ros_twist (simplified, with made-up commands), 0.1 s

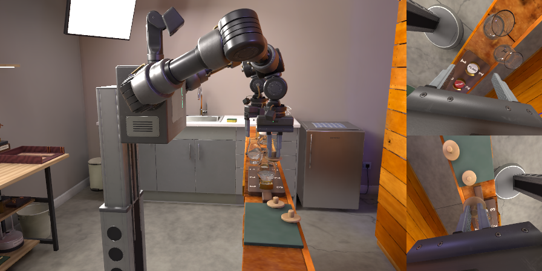R 488 -209 1169, 0 -1 -100, -100 1 0, 16. L 449 147 1165, 0 0 -100, 91 41 0, 84. Base. Camera 399 -1245 1431, -13 97 -19, 99 13 -1

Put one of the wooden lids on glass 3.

right_twist: {linear: {x: -0.028, y: 0.203, z: 0.072}, angular: {x: 0.00, y: 0.00, z: 0.00}}
right_gripper: {position: 0.000}
left_twist: {linear: {x: -0.021, y: 0.229, z: -0.010}, angular: {x: 0.00, y: 0.00, z: 0.00}}
left_gripper: {position: 0.084}
cmd_vel: {linear: {x: 0.000, y: 0.000}, angular: {z: 0.00}}
